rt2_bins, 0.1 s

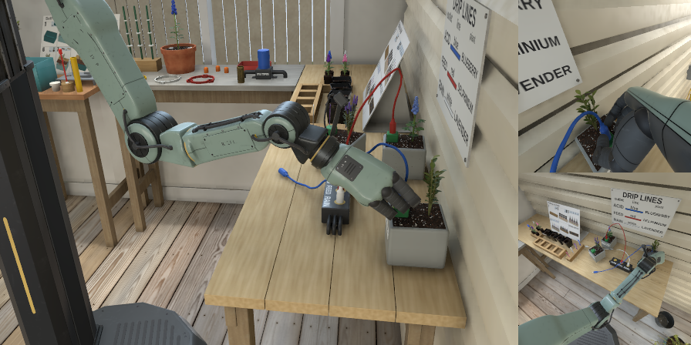R 718 -370 930, 71 22 -67, 29 -96 -1, 8, tips 23 37 129, 24 75 131, 8 53 89, -13 48 80. Base. Camera 384 -1158 1385, 7 90 -43, 99 -10 -5

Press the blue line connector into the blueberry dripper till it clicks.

0 128 128 128 128 128 128 248 129 130 128 129 126 128 128 128 128 128 128 128 128 128 128
